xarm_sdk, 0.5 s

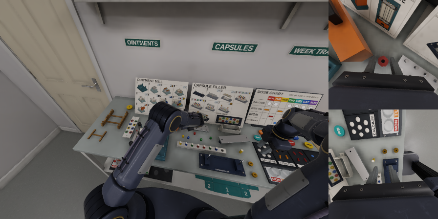R 412 -420 173, 0 1 -100, -100 0 0, 31. L 597 -38 28, 44 25 -86, 50 -87 0, 39. Base. Camera 54 13 706, 71 13 -69, 18 -98 0
right.set_servo_cartesian([412.4, -419.8, 172.9, 179.8, 0.5, -90.1])
right.set_gripper_position(238)
left.set_servo_cartesian([597.1, -37.6, 27.6, 179.9, -30.2, 30.2])
left.set_gripper_position(304)
base.move(0.0, 0.0, 0.0)

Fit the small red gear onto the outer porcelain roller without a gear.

right.set_servo_cartesian([412.7, -419.7, 172.9, 179.8, 0.5, -90.1])
left.set_servo_cartesian([597.0, -37.9, 27.7, 179.8, -30.2, 30.2])
left.set_gripper_position(3)
